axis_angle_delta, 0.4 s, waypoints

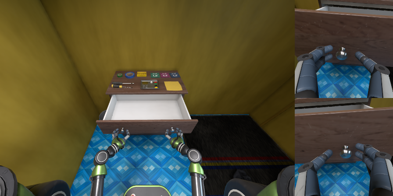R 499 -197 69, 93 1 -36, 2 -100 3, 57, tips 0 -37 145, 12 37 146, -12 36 147. L 495 195 70, 93 3 -36, 2 -100 -3, 56, tips 0 37 145, 12 -36 147, -12 -36 146. Base. Head 0 43. Camera 113 0 779, 73 0 -68, 0 -100 0

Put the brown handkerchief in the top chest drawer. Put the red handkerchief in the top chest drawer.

right position: -0.1 0.6 2.1; rotation: -0.19 0.98 -0.08 19.0; thumb: 0.0 0.1 0.0; index: 0.0 0.1 0.0; middle: 0.0 0.0 0.0
left position: -0.1 -0.2 2.1; rotation: 0.16 0.98 0.08 18.8; gripper: 5.6; thumb: 0.0 0.1 -0.1; index: 0.0 0.0 0.0; middle: 0.0 0.0 0.0
base: 0.0 0.0 0.0
head: -0.1 0.0
